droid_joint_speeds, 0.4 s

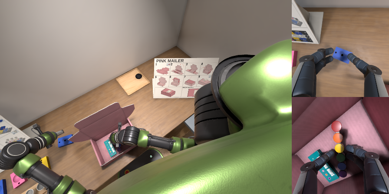R joints -48 -22 118 5 -49 162, 312 25 25, 18 4 -98, -47 -87 -12, 29, tips 0 -24 146, 12 22 147, -12 22 147. L joints 25 -6 122 41 -102 73, 482 321 137, 45 15 -88, 8 -99 -12, 35, tips 0 27 146, 12 -25 147, -12 -25 147. Torso joints 658. Base. Camera 88 -34 846, 42 -26 -87, -52 -85 0

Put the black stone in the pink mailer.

[-0.05, 0.00, 0.13, -0.10, -0.11, 0.07, 0.74, 0.000, 0.000, 0.000, 0.000, -0.003, -0.002, 0.000, 0.000, 0.000, 0.00, 0.00, 0.00, 0.00, 0.00, 0.00, 0.72, 0.000, 0.000, 0.000, 0.000, 0.000, 0.000, 0.000, 0.000, 0.000, 0.000, 0.000, 0.000, 0.000]
